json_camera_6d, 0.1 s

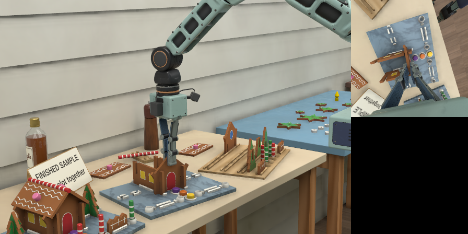R -16 114 1529, 2 98 22, 63 15 -76, 7. Base. Camera 549, -3 -98 -22
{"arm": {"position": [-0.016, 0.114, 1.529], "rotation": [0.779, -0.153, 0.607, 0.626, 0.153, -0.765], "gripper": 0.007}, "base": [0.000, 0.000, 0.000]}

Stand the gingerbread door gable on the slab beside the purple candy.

{"arm": {"position": [-0.016, 0.117, 1.529], "rotation": [0.779, -0.153, 0.608, 0.626, 0.154, -0.764], "gripper": 0.006}, "base": [0.000, 0.000, 0.000]}
